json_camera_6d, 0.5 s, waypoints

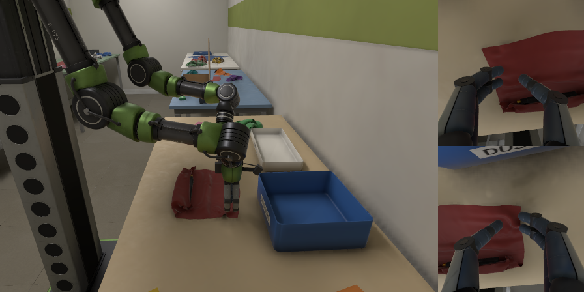R 35 167 818, 0 92 40, -1 40 -92, 26, tips 0 -22 146, 12 21 147, -12 21 147. L 15 57 1007, -1 92 40, -25 39 -89, 25, tips 0 22 145, 12 -20 147, -12 -20 147. Base. Camera 524, 0 -91 -40
{"right": {"position": [0.035, 0.167, 0.818], "rotation": [1.000, 0.001, -0.009, -0.009, 0.402, -0.915], "gripper": 0.026, "thumb": [0.000, -0.022, 0.146], "index": [0.012, 0.021, 0.147], "middle": [-0.012, 0.021, 0.147]}, "left": {"position": [0.015, 0.057, 1.007], "rotation": [0.968, 0.106, -0.227, -0.251, 0.389, -0.886], "gripper": 0.025, "thumb": [0.000, 0.022, 0.145], "index": [0.012, -0.020, 0.147], "middle": [-0.012, -0.020, 0.147]}, "base": [0.000, 0.000, 0.000]}

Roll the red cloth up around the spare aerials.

{"right": {"position": [0.037, 0.177, 0.828], "rotation": [1.000, 0.000, -0.009, -0.008, 0.403, -0.915], "gripper": 0.027, "thumb": [0.000, -0.023, 0.145], "index": [0.012, 0.021, 0.147], "middle": [-0.012, 0.021, 0.147]}, "left": {"position": [0.046, 0.074, 1.038], "rotation": [1.000, -0.011, 0.026, 0.029, 0.400, -0.916], "gripper": 0.025, "thumb": [0.000, 0.022, 0.145], "index": [0.012, -0.021, 0.147], "middle": [-0.012, -0.021, 0.147]}, "base": [0.000, 0.000, 0.000]}
